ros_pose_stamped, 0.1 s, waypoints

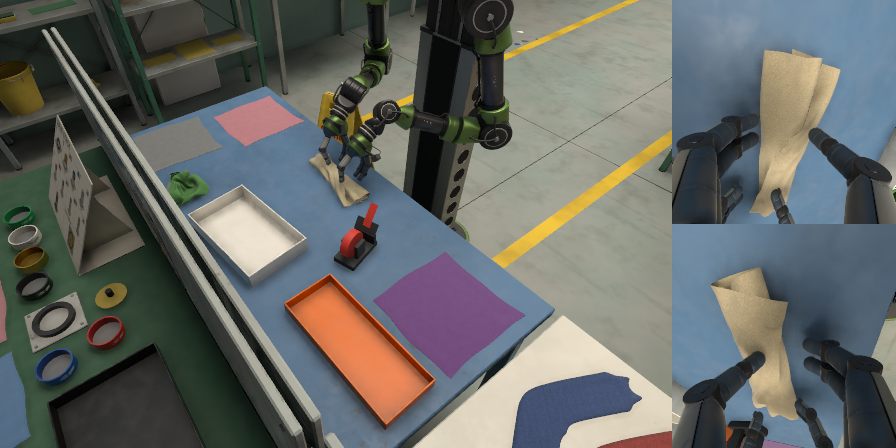R 370 -56 36, 21 23 -95, -98 9 -20, 41, tips 0 -29 145, 12 29 147, -12 29 146. L 396 62 47, 29 -5 -95, 96 1 29, 53, tips 0 36 146, 12 -35 147, -12 -35 147. Base. Camera 1062 915 944, -40 -57 -72, -80 60 -3
right_pose: {position: {x: 0.3696, y: -0.0563, z: 0.0357}, orientation: {x: -0.676, y: 0.720, z: 0.011, w: 0.160}}
right_gripper: {position: 0.0407}
right_thumb: {thumb_x: 0.0000, thumb_y: -0.0292, thumb_z: 0.1455}
right_index: {index_x: 0.0115, index_y: 0.0285, index_z: 0.1471}
right_middle: {middle_x: -0.0115, middle_y: 0.0288, middle_z: 0.1465}
left_pose: {position: {x: 0.3957, y: 0.0618, z: 0.0470}, orientation: {x: 0.698, y: 0.700, z: 0.086, w: 0.123}}
left_gripper: {position: 0.0534}
left_thumb: {thumb_x: 0.0000, thumb_y: 0.0358, thumb_z: 0.1456}
left_index: {index_x: 0.0115, index_y: -0.0347, index_z: 0.1466}
left_middle: {middle_x: -0.0115, middle_y: -0.0346, middle_z: 0.1465}
base: {forward: 0.0000, left: 0.0000, turn_left: 0.000}

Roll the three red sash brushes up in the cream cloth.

right_pose: {position: {x: 0.3693, y: -0.0561, z: 0.0351}, orientation: {x: -0.676, y: 0.720, z: 0.013, w: 0.159}}
right_gripper: {position: 0.0404}
right_thumb: {thumb_x: 0.0000, thumb_y: -0.0294, thumb_z: 0.1456}
right_index: {index_x: 0.0115, index_y: 0.0287, index_z: 0.1468}
right_middle: {middle_x: -0.0115, middle_y: 0.0291, middle_z: 0.1467}
left_pose: {position: {x: 0.3930, y: 0.0582, z: 0.0346}, orientation: {x: 0.696, y: 0.697, z: 0.103, w: 0.139}}
left_gripper: {position: 0.0542}
left_thumb: {thumb_x: 0.0000, thumb_y: 0.0362, thumb_z: 0.1456}
left_index: {index_x: 0.0115, index_y: -0.0352, index_z: 0.1467}
left_middle: {middle_x: -0.0115, middle_y: -0.0352, middle_z: 0.1466}
base: {forward: 0.0000, left: -0.0004, turn_left: 0.000}
